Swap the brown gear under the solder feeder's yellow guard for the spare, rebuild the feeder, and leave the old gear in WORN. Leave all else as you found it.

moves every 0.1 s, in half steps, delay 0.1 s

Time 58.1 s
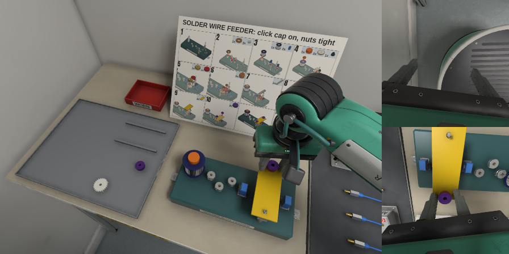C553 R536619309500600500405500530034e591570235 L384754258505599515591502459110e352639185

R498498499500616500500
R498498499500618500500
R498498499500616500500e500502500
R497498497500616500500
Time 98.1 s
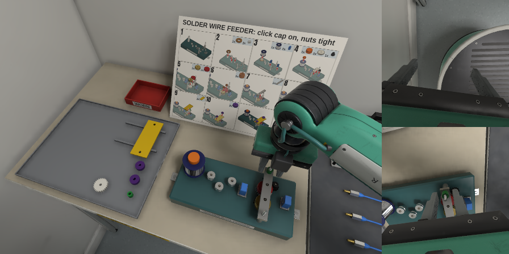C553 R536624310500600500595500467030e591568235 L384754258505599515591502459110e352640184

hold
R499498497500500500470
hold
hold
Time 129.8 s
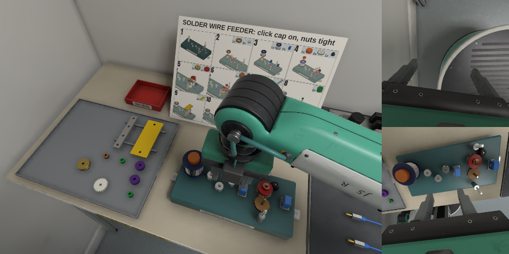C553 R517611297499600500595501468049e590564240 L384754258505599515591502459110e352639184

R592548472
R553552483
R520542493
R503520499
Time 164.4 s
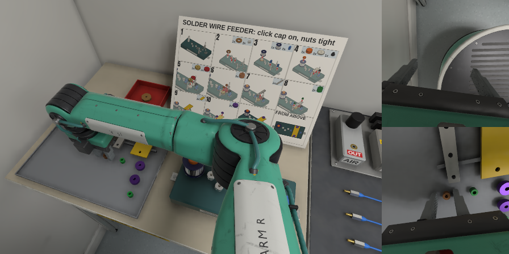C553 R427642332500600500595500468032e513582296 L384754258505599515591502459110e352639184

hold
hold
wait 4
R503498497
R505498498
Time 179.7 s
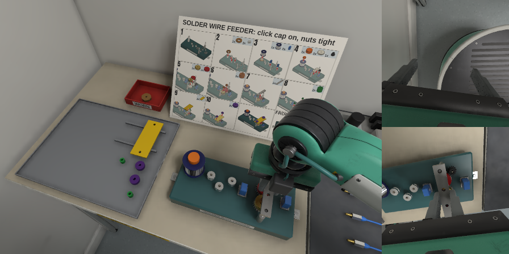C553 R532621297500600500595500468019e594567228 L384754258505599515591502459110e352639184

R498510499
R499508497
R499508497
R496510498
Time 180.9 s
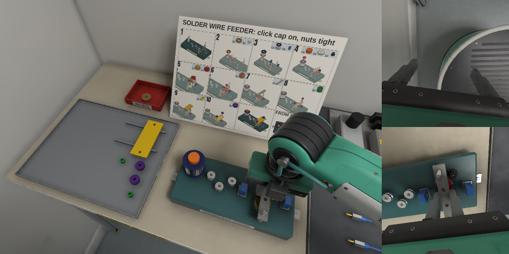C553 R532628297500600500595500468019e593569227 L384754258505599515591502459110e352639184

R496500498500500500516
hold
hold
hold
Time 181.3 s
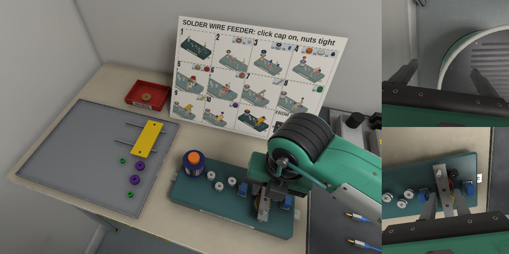C553 R532628297500600500595500468035e593569228 L384754258505599515591502459110e352639184

R499488497
R499470497
R498454499
R498444499
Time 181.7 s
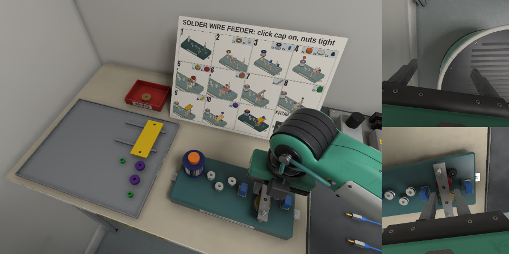C553 R532624297500600500595500468035e594568227 L384754258505599515591502459110e352639184

R482440506500500500495
R450444516
R415456527e470494587
R391474536e453498611
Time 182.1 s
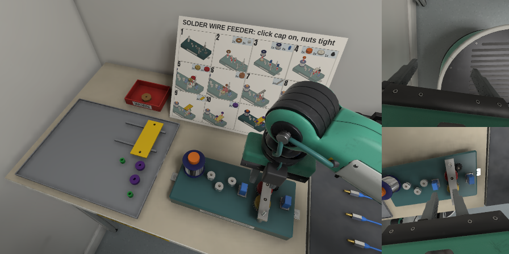C553 R525612300500600500595501468030e592566233 L384754257505599515591502459110e352639184

R380486538
R373494539
R373498539
R373498539
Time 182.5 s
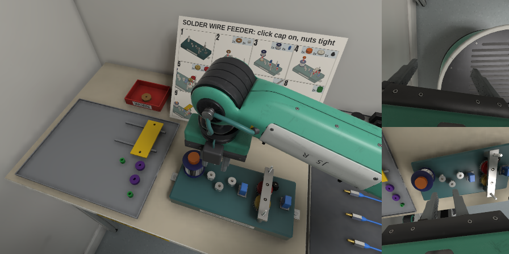C553 R499610308500600500595500468030e580567257 L384754258505599515591502459110e352640184

R375498538
R374498540
R377500539
R377504539
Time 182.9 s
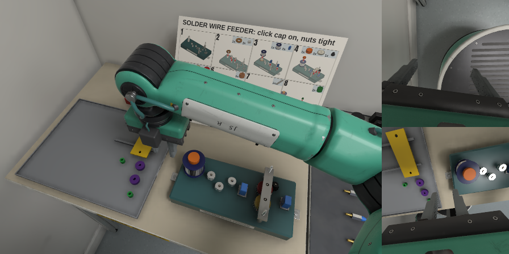C553 R472610317500600500595500468030e559568279 L384754258505599515591502459110e352639184

R380518538
R387542537
R410570529
R439594520
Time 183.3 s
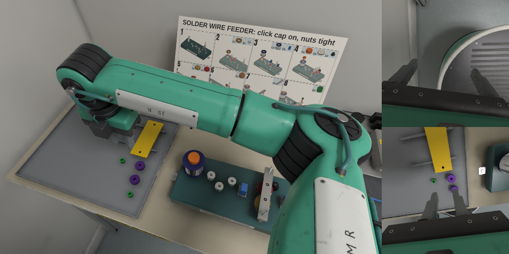C553 R445619326501600499595499468030e531572293 L384754258505599515591502459110e352639184

R467596510
R488574503
R498546499
R503518499
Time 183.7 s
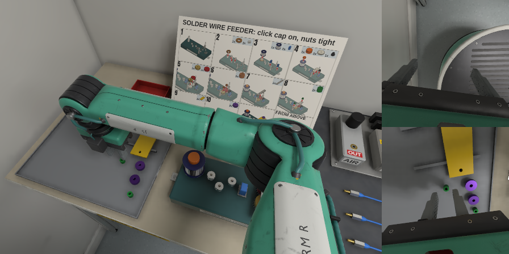C553 R440635328500600500595500468030e526580293 L384754258505599515591502459110e352639184

R503504499
hold
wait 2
R502498496
R503498497
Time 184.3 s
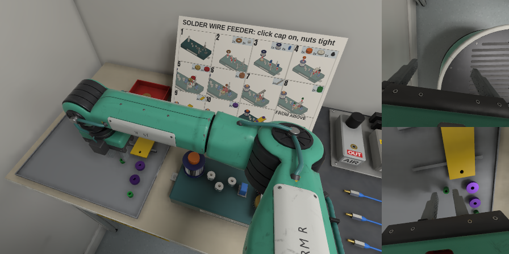C553 R440636328500600500595500468030e527580293 L384754258505599515591502459110e352639184

hold
R503498497
hold
hold
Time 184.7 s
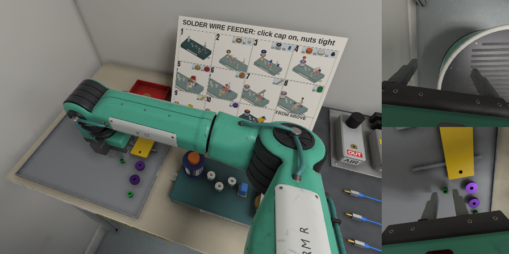C553 R441636328500600500595500468030e527580293 L384754258505599515591502459110e352639184

R501504498
R501512498
R499520497
R501524498
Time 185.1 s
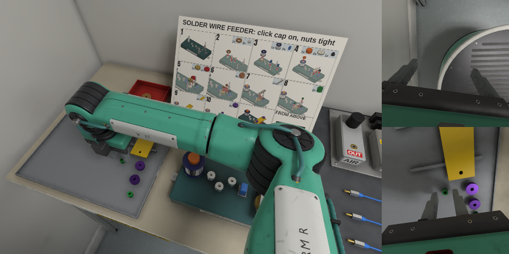C553 R441638328500600500595500468030e527581292 L384754258505599515591502459110e352639184

R501522498
R501514498
R501506498
hold
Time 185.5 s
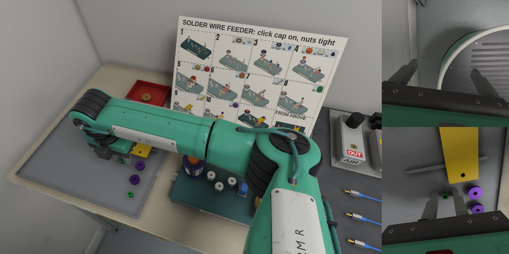C553 R441642328500600500595500468030e527583292 L384754258505599515591502459110e352639184

hold
R501498498500500500470
hold
hold
hold
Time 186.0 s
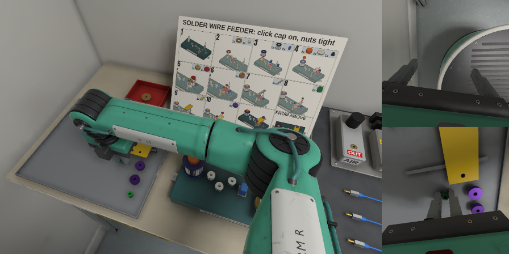C553 R441642328500600500595500468013e527583292 L384754258505599515591502459110e352639184

hold
hold
R501478498
R501452498
R505424498
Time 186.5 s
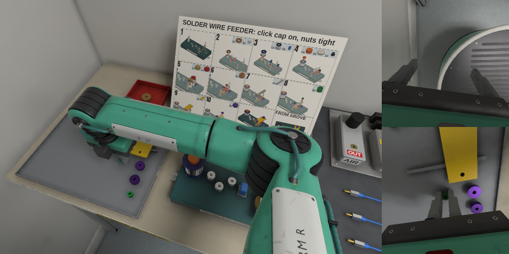C553 R441639328500600500595500468013e527583292 L384754258505599515591502459110e352639184

R513406495
R536396491
R565398486
R595422480e582468472
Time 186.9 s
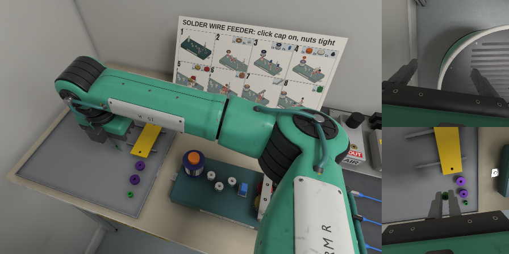C553 R448617326500600500595500468013e535570292 L384754258505599515591502459110e352639184

R617450476
R628478474
R633492474
R631498473
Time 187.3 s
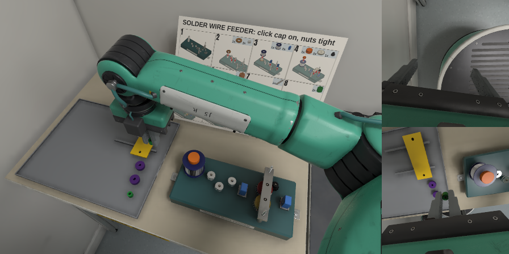C553 R471610322499600501595501468013e552568284 L384754258505599515591502459110e352639184

R631500473
R629500472
R629500472
R628500474
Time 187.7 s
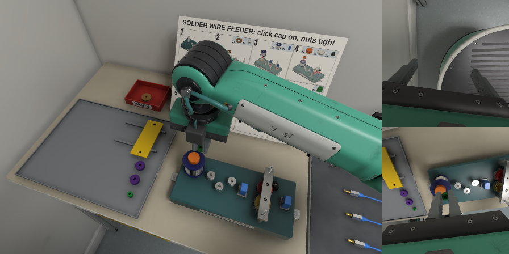C553 R503610316499600500595501468013e577566261 L384754258505599515591502459110e352639184

R628502474
R626506475
R614512477
R583522483
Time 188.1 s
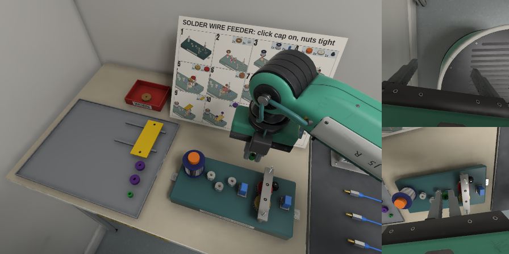C553 R530612311499600500595501468013e590565240 L384754258505599515591502459110e352639184

R550526489
R519516495
R503504497
hold
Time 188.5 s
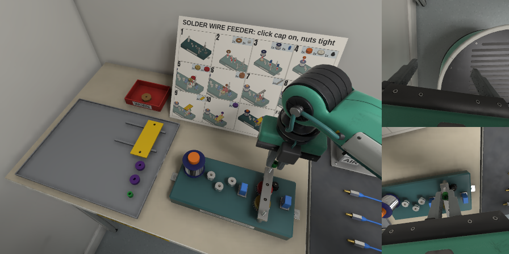C553 R537616310499600500595501468013e592566235 L384754258505599515591502459110e352639184

hold
R498498499
hold
R496498500
R494498500
hold
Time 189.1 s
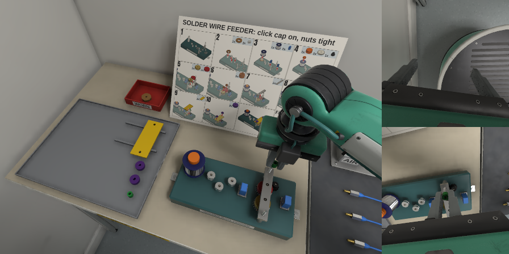C553 R537616310499600500595501468013e592566235 L384754258505599515591502459110e352639184

hold
hold
R498500499
R498502499
R496504498
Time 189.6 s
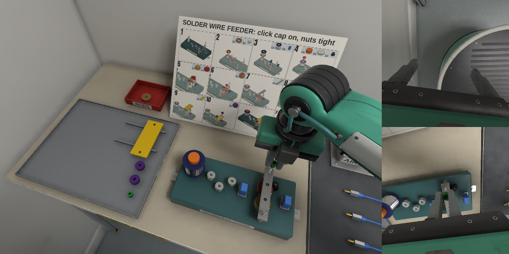C553 R536616310500600500595500468013e591566235 L384754258505599515591502459110e352639184

R496506498
R499508497
R499508497
R498508499
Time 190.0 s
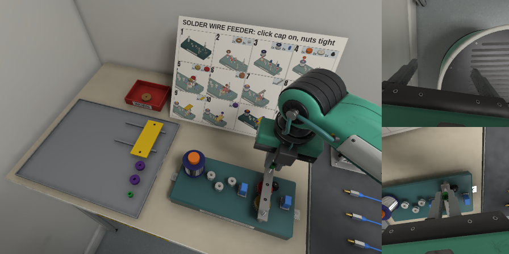C553 R536618310499600500595500468013e591567235 L384754258505599515591502459110e352639184

R498508499
R498510499
R497510497
R497508497
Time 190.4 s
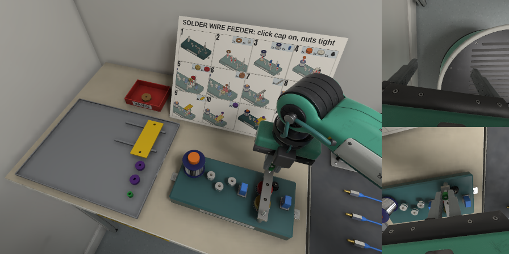C553 R536621310500600500595500468013e591567235 L384754258505599515591502459110e352639184

R498508499
R498508499
R498508499
R499508497
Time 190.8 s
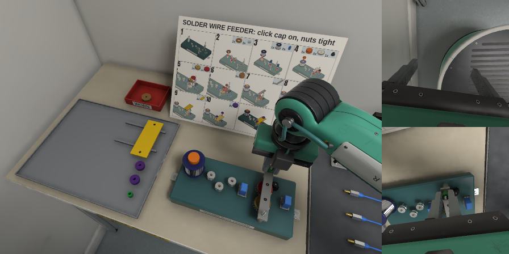C553 R536623310500600500595500468013e591568235 L384754258505599515591502459110e352639184

R499508497
R498504499
R498500499
hold
hold
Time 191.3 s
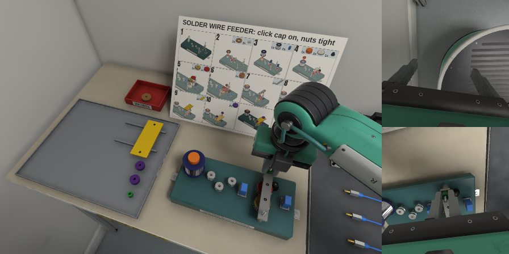C553 R536624310500600500595500468013e591569235 L384754258505599515591502459110e352639184

R498500499501500498514
hold
R496500498500500500500
hold
R499492497
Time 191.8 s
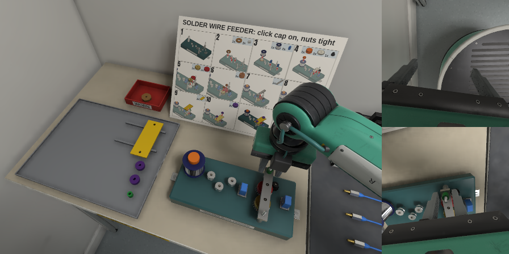C553 R536624310500600500595500468027e591569235 L384754258505599515591502459110e352639184

R499480497
R498468499
R498460499
R482454497500500500503
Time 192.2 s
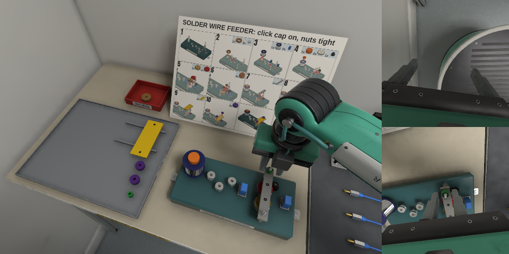C553 R536620310500600500595500468027e591567235 L384754258505599515591502459110e352639184

R454450496
R422458495e481488551
R395474492e472494566
R383486490
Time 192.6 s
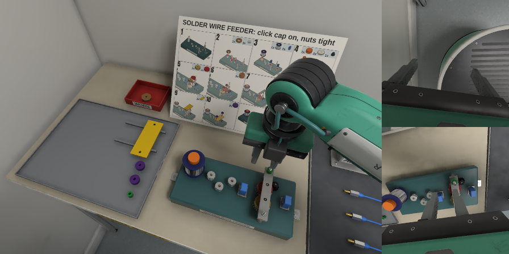C553 R527612309500600500595500468030e589565241 L384754258505599515591502459110e352639184

R377492489
R377496489
R378498490
R378498490
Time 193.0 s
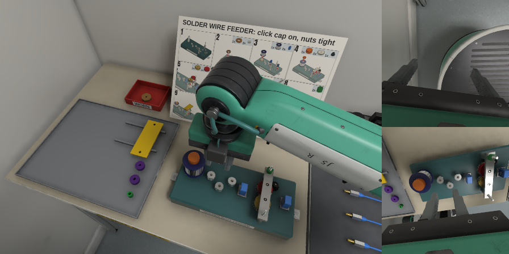C553 R498610307501600500595500468030e575568263 L384754258505599515591502459110e352640184

R378498490
R379502488
R381510489
R387526489
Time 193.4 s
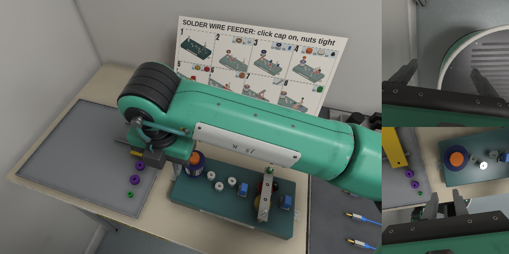C553 R472610305501600500595499468030e557570280 L384754258505599515591502459110e352640184

R397550491
R419574492
R447592493
R474586495
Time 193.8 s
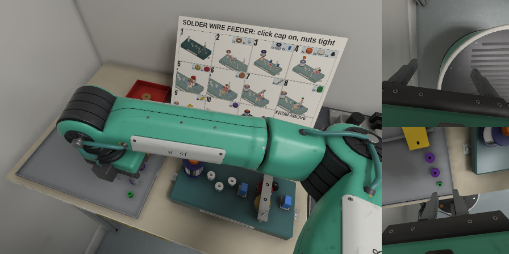C553 R452623303501600500595499468030e542579287 L384754258505599515591502459110e352640184

R491564496501500503500
R499538497
R501516498
hold
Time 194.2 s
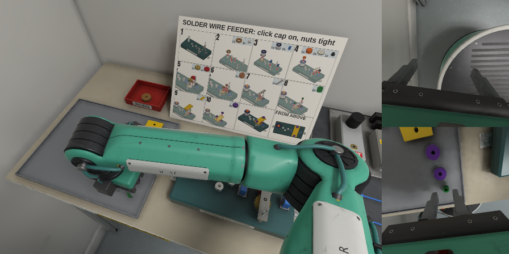C553 R450636303500600500595500467030e541584286 L384754258505599515591502459110e352640184

hold
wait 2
R503498497
hold
hold
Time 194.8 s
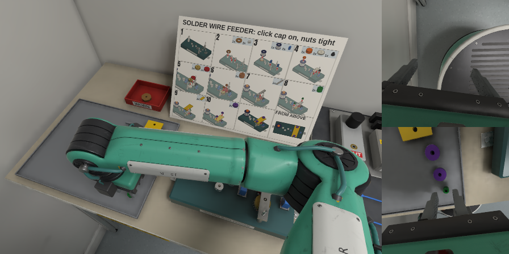C553 R450636303500600500595500468030e541584286 L384754258505599515591502459110e352640184

hold
R501504498
R501510498
R501520498
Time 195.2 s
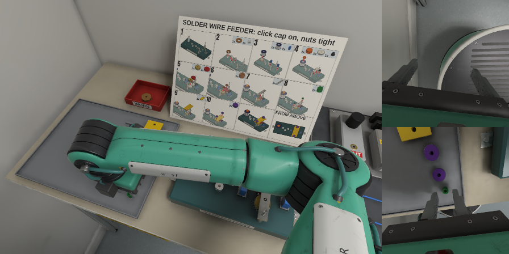C553 R450637303500600500595500468030e541585286 L384754258505599515591502459110e352640184

R501526498
R501522498
R501514498
R499506497
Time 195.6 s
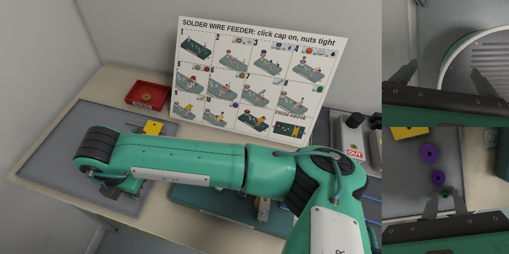C553 R450642303500600500595500468030e541587285 L384754258505599515591502459110e352640184

R499502497
hold
R501498498500500500470
hold
hold
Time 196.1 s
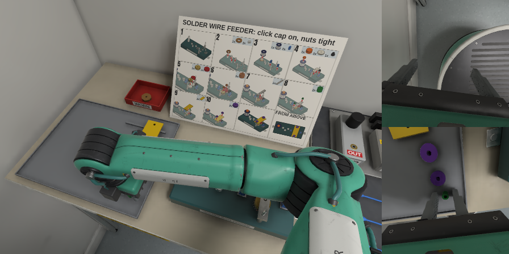C553 R450642303500600500595500468019e541587285 L384754258505599515591502459110e352640184

hold
hold
hold
R501478498
R501452498
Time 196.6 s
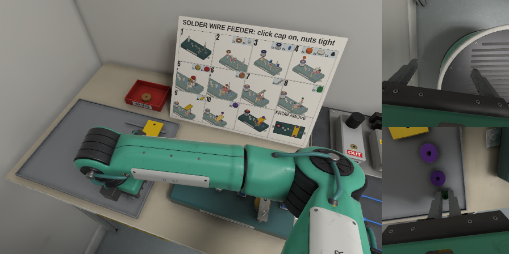C553 R450640303500600500595500467013e541586285 L384754258505599515591502459110e352640184

R503426497
R510410496
R534398491
R559400484
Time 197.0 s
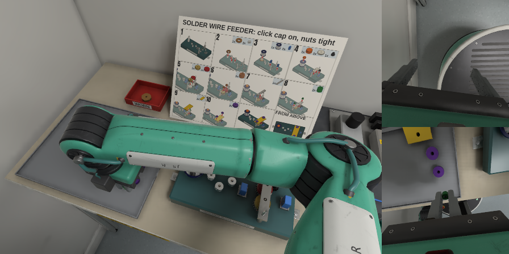C553 R453622302500600500595500468013e545577286 L384754258505599515591502459110e352640184

R587422478
R609450472
R622476469
R624490468
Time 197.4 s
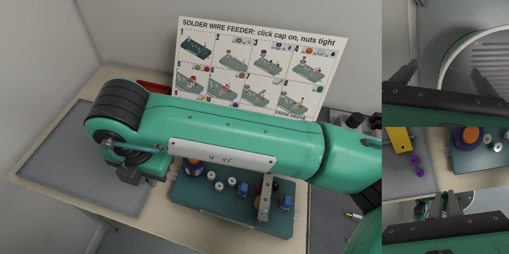C553 R475610297499600501595501468013e564569274 L384754258505599515591502459110e352640184

R626498469
R624500468
R624500468
R624502470
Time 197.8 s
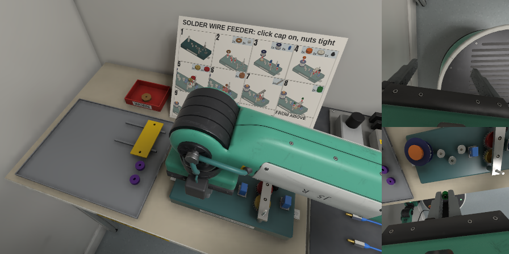C553 R499610292499600500595501468013e580568256 L384754258505599515591502459110e352640184

R621508471
R609514472
R578522479
R545526486
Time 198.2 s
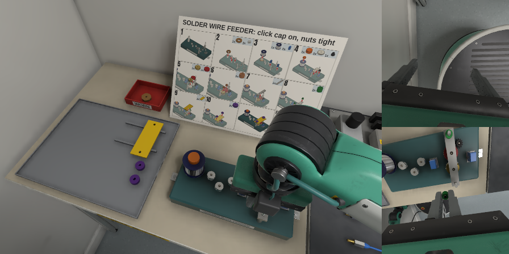C553 R525613285499600500595501468013e595565224 L384754257505599515591502459110e352640184

R518518494
hold
hold
hold
hold
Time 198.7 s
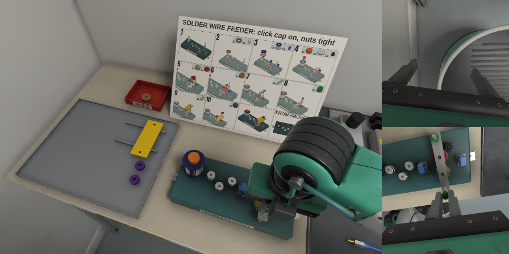C553 R528616285500600500595500468013e596565221 L384754258505599515591502459110e352640184

hold
R494498498
R494498500
hold
hold
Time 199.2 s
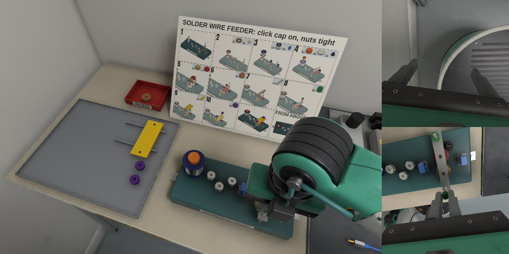C553 R527616285500600500595500468013e595565222 L384754258505599515591502459110e352640184

hold
R499498497
R501502498
R501506498
R499508497
R497508497
